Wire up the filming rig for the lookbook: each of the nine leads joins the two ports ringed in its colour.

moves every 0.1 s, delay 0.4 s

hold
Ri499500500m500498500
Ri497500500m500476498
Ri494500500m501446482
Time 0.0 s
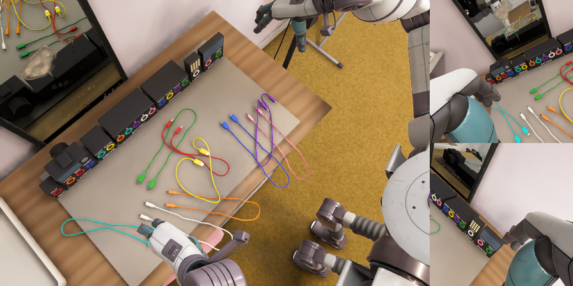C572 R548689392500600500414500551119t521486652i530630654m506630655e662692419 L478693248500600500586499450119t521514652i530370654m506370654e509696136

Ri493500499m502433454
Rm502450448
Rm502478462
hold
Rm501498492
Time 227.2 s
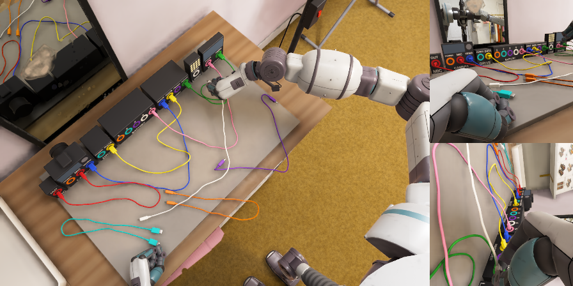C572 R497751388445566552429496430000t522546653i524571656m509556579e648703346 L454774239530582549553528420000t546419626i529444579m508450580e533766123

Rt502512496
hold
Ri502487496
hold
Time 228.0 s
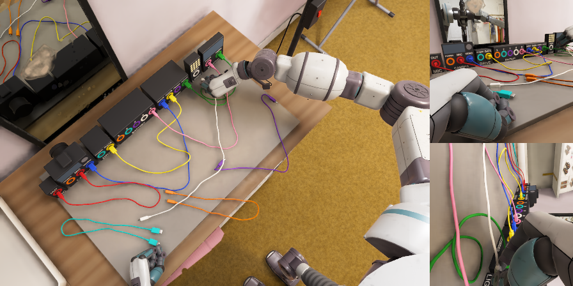C572 R492757393444565552430497429000t522545653i524571656m509556579e642707346 L454774239529582549553529420000t546419625i529445579m508450580e533766123

R497502504503498503500e500502499
R495503506506496505500
R495504507507495506500
R494503508507495506500
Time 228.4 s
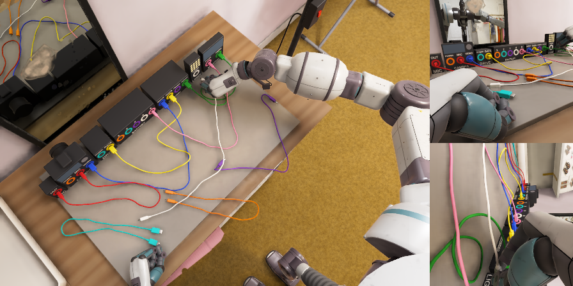C572 R492757393444565552430497429000t522545653i524571656m509556579e643707346 L454774239529582549553529420000t546419625i529445579m508450580e533766123

R494502507505496504500 Lt497501501
R493501506
R493501505
R494502504
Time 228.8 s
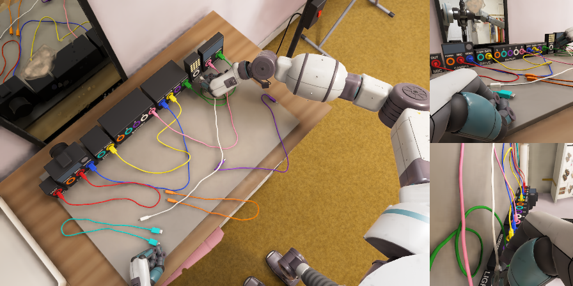C572 R490757395437556554434498425000t522545653i524571656m509556579e642712343 L454774239529582549553529420000t546419625i529445579m508450580e533766123

R496502503
Rt501515496i502485495
Rt501517495i503483494
Rt501519493i503480492
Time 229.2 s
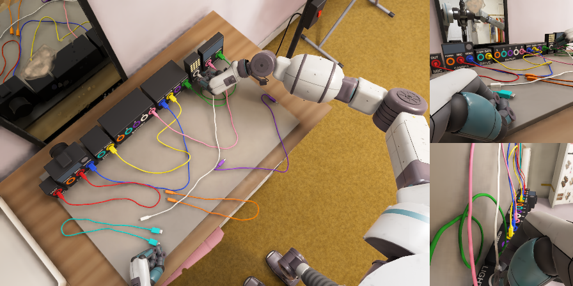C572 R488757398434552554436498423000t523546653i524571656m509556579e639714343 L454774239529582549553529420000t546419625i529445579m508450580e533766123

Rt502525490i504475489
R496502504t504536484i507464483m500500501 Li499500500
R494502506t504537483i507463482
R492502508i508462481
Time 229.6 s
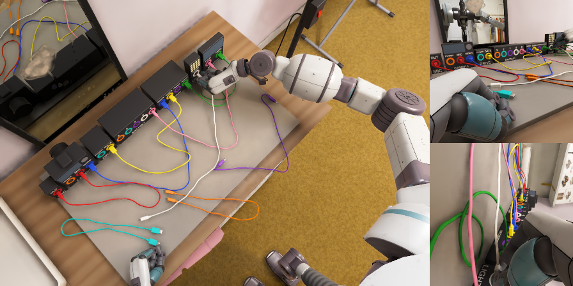C572 R488757398434552554436498423000t523546654i524571656m509556579e639714343 L454774239529582549553529420000t546419625i529445579m508450580e533766123

R492503509m500500499
hold
R494503507 Lm499501503
hold
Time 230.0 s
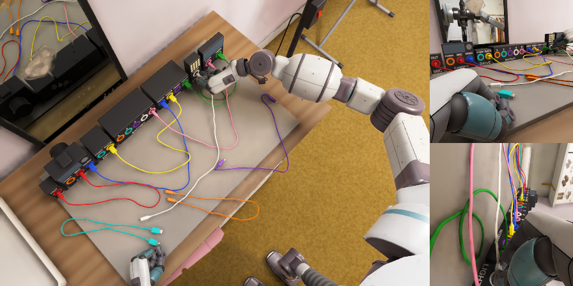C572 R487757399434552554436498423000t523547653i524572656m509556579e637715343 L454774239529582549553529420000t546419625i528444579m508450580e533766123

hold
R496502504t502518493i504479492 Li501500500m500501503
R498502501t500499500i500499500
R498502501i500501500
R498501501
R501497498t500500499
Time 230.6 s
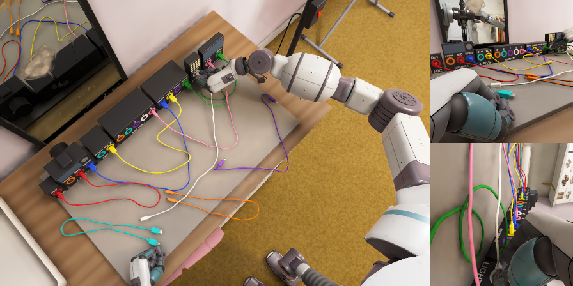C572 R487757399434553553436498423000t523548653i524572656m509556578e637715343 L454774239529582549553528420000t546419625i528444579m507450580e533766123

R504491494t500499500i500500499
R509485490t500496500i499504499m500500501e517486503
R512482486t500492500i499507499m500500502e521483503
R511480480500498500500t499494500i499505499m500498509e522483502
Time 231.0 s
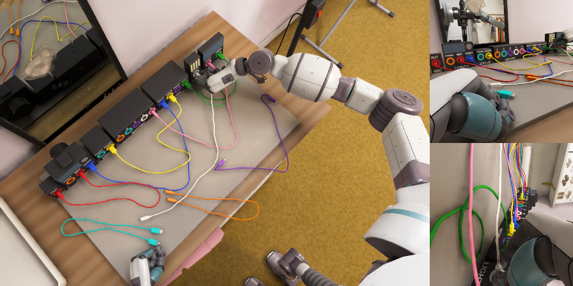C572 R487757399434552554436498423000t523545653i524574656m509556578e638715343 L454774239529582549553528420000t546419625i529444579m507450580e533766123

R506480472499496500500t499496500i500502500m500496508
R494486460498492499500i500499500m500499508
R482495450498488498500m500501505
R475500445498486498500m500502505e485508502
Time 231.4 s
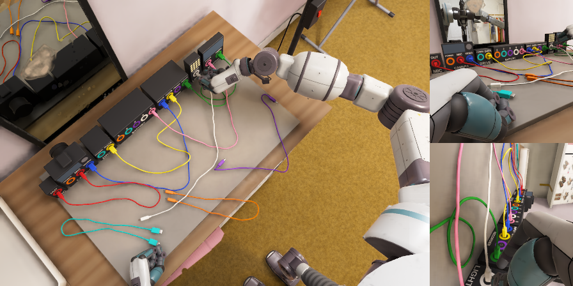C572 R492750394434552554436499423007t522540653i523579655m509556580e646708344 L454774239529582549553528420000t546419625i529444579m507450580e533766123

R475500445498486499500m500500503e482507502
R475499444499486499500m500500502 Lm500500502
R475500444499486498500
R475502444498486497500m500500501
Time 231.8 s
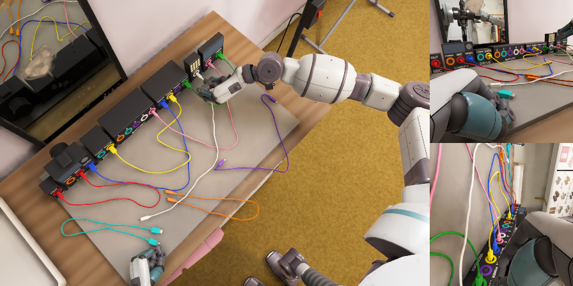C572 R488745375428554544447498415008t522538653i523579655m509554590e645708345 L454774239530582549553528420000t546419625i529444578m507450580e533766123

R475500445499486498500e471510503
R475501445499486498500e469509503 Lt498500501
R475500445499486498500e465510501
R474500444499486497500e462510499
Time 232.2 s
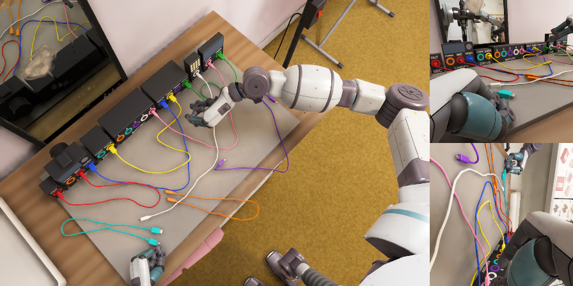C572 R478745350422556528465497406008t522538653i523579655m509554592e635712345 L454774239530582549553528420000t546419625i529444578m508450580e533766123

R474501444499486497500e460510498
R474503445499486498500e458511497
R475505446500486498500e457511495
R475509446500487497500e456511492
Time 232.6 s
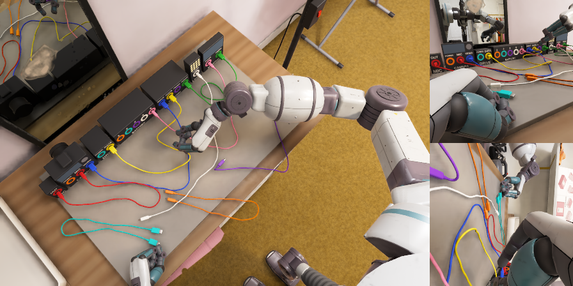C572 R467744325420559511485497401008t522538653i523578655m509554593e621716346 L454774239529582549553528420000t546419625i529444579m508450580e533766123

R475512446500487497500e455511489 Lt497501501
R476517447500487498500e456512487
R477517451500488498500e458511485 Lm500501503
R480516458500490498500e463509485
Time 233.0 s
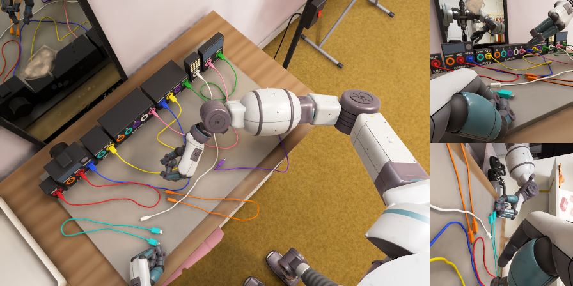C572 R457745301421561494505497400008t522538653i523578655m509554593e602721344 L454774239529582549553528420000t546419625i529444579m508450580e533766123

R484513466500492498500e470507487
R489511476500494499500e479505491
R492507486500496499500
R495504494
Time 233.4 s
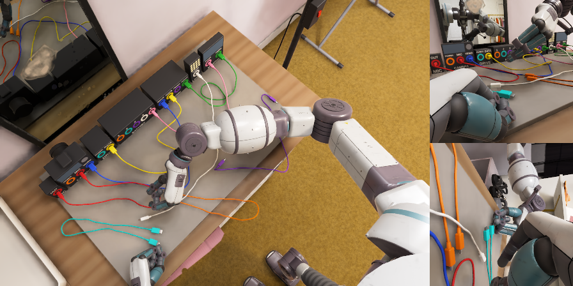C572 R447752278425564480523497403008t522538653i523578655m509554593e584726338 L454774239529582549553528420000t546419625i529444579m508450580e533766123

hold
R499501500
Li500501501
hold
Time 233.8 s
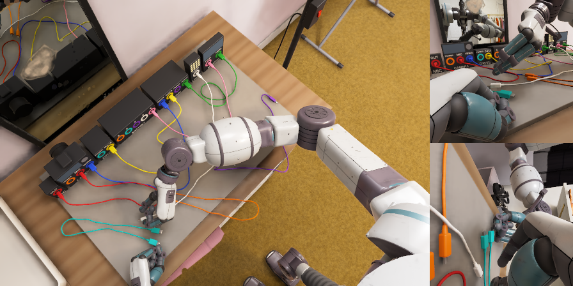C572 R444756268428565474531497405008t522538653i523578655m509554593e578727335 L454774239529582549553528420000t546419625i529444579m508450580e533766123

R499506501
R500510502
R500514502499499501500
R500515501
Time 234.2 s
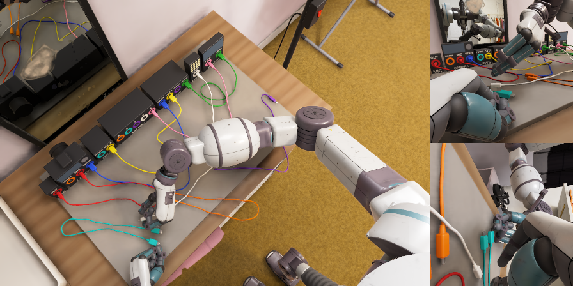C572 R444756268428565474531497405008t522538653i523578655m509554593e578727335 L454774239529582549553528420000t546419625i529444579m508450580e533766123

R500515500500500500500 Lm500500502
R499513501
R499512501
R499511500
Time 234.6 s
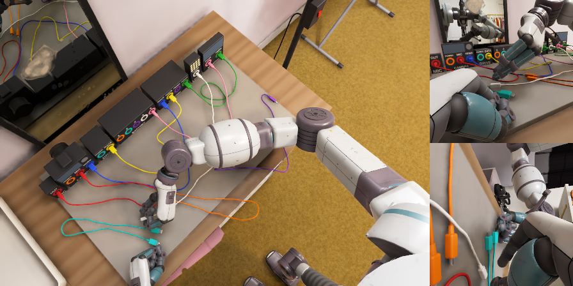C572 R444760269428564473532496405008t522538653i523578655m509554593e579730333 L454774239529582549553528420000t546419625i529444579m508450580e533766123

hold
R498503500
hold
hold
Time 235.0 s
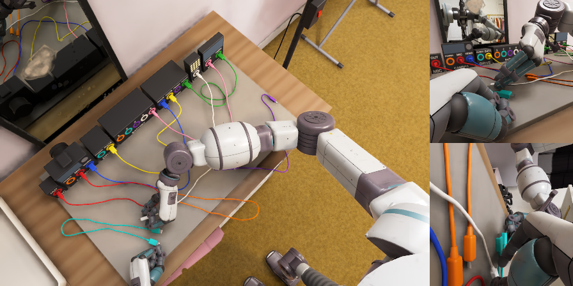C572 R444765269428564474531496405008t522538653i523578655m509554593e580732332 L454774239529582549553528420000t546419625i529444579m508450580e533766123

R498502500t500502500i500497500
Rt500504500i500496500
Ri500495500 Lt498502501
R498502501t500504500i501494500
Rt500503501i501494500 Lm500501503
Rt500503500i501493499
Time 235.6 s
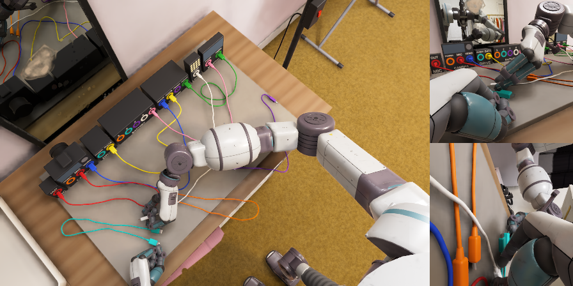C572 R444765268428564473531496405006t521539653i523577655m509554593e580732332 L454774239529582549553529420000t546419625i529444579m508450580e533766123

Rt500504500i501491499
Rt500505500i501491499
Rt500503499i501493498 Lt498501502
R498501501t501512496i502485495m500500497
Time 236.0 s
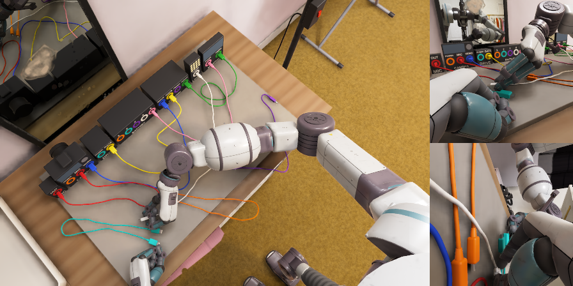C572 R444765268428564473532496405001t521543654i524575656m509554593e580732332 L454774239529582549553529420000t546419625i529444579m508450580e533766123

R498496501t502520492i504477490m500499496
R498489501t503524491i505476490
R497483502500502500500t502517494i503483493m500500496e499490507
R495480505500504500500t502510497i501490497m500500496 Lt497501501
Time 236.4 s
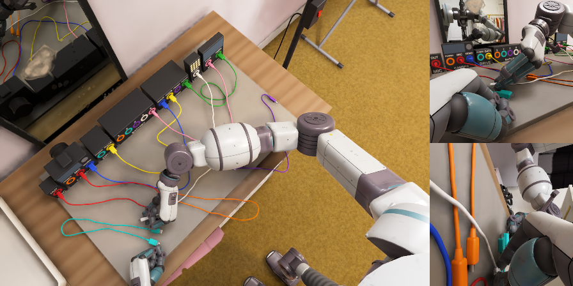C572 R444765268428564473532496405000t521545653i524572656m509554592e580732332 L454774239529582549553528420000t546419625i529444579m508450580e533766123

R491474513500508500500i498490496m500500496
R487470520500513499500m500500496
R486467529500518500500m500500496
R487467536500521500500 Lm500500503
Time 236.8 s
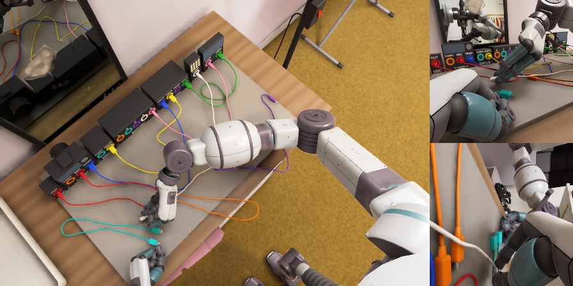C572 R444758270427564476528497404000t521545653i526571655m509554587e580728334 L453774239529582549553528420000t546419625i529444579m508450580e533766123

R494477543499523500500t502512496i501488496m500500497e519485516
R502489548499523500500t502514495i502486495m500501497
R511501552500524501500t503517494i503484494
R516508556501524501500t503519493i503481493m500502498
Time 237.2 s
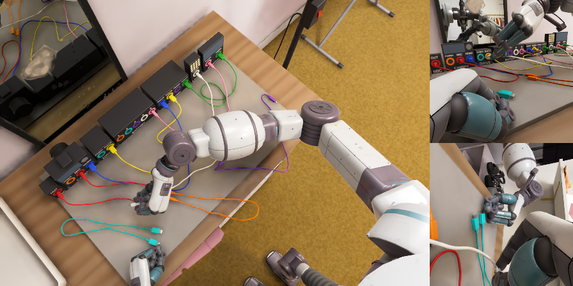C572 R438744282424565495504497400000t521545653i525571655m509554582e582722340 L454774239529582549553529420000t546419625i529444579m508450580e533766123

R517511557500524500500t503521493i503479492
R517511557500524500500t503523492i504477491 Lm500500502
R517512557500524500500
R515513556501523500500
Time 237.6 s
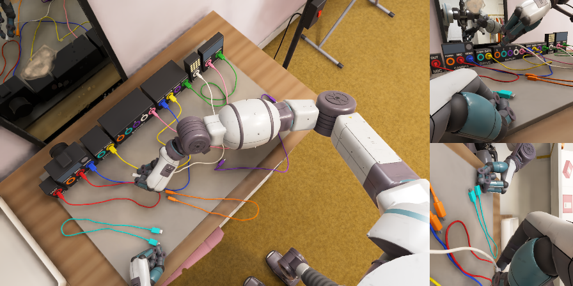C572 R443742305427564521469496405000t522545653i525571655m509555579e596719344 L454774239529582549553529420000t546419625i529444579m508450580e533766123

R506514549501519500500
R496516539501513500500
R487518529
R484520520500502499500
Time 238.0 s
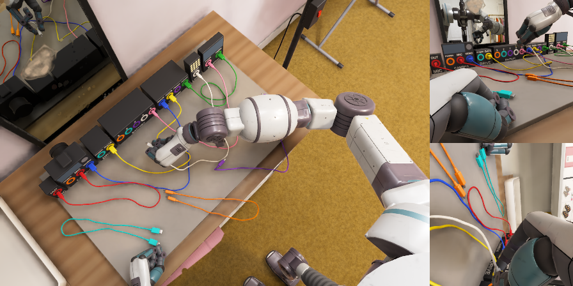C572 R451746331438565545439496421000t521546653i526571655m509556578e609722343 L454774239529582549553529420000t546419625i529444579m508450580e533766123

R486518512t504519493i502479492
R491515507t504521492i502478491 Lm500500503
R495509503t504519493i502479492
Rt503513496i501486495
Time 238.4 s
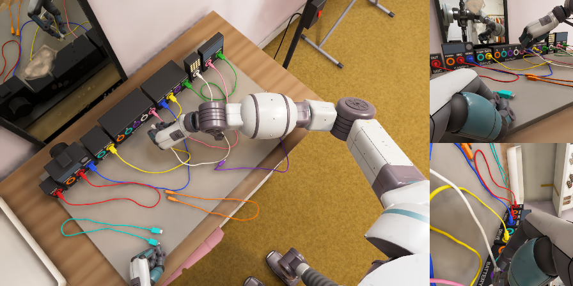C572 R448753345444565552430496429000t521546653i526571655m509556578e606725341 L454774239529582549553529420000t546419625i529444579m508450580e533766123

Rt503510497i502490497
hold
R498501501501500500500t502510497
R497501503502500501500 Lm500501503
